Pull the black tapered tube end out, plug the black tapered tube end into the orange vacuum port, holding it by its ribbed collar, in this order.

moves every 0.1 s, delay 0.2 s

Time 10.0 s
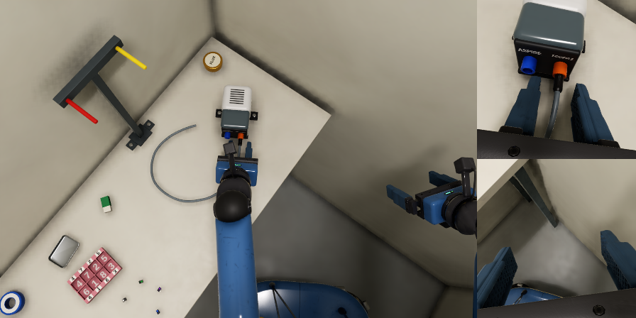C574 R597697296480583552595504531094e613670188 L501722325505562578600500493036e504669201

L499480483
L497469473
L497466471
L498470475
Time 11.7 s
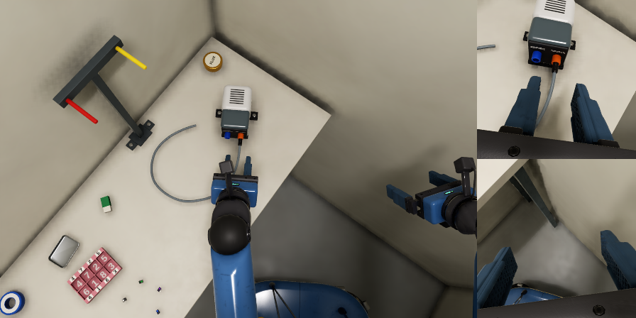C574 R597697296480583552595504531094e613670188 L501704310505562578600500493036e506669185

hold
hold
hold
hold
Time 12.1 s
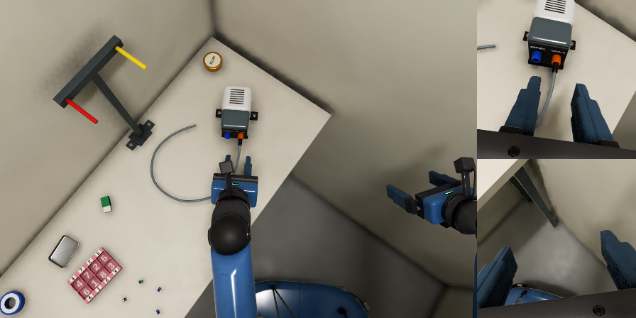C574 R597697296480583552595504531094e613670188 L501704310505562578600500493036e506669185

hold
hold
hold
hold
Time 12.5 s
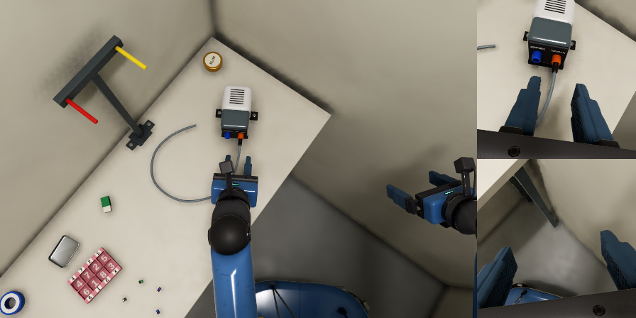C574 R597697296480583552595504531094e613670188 L501704310505562578600500493036e506669185

done
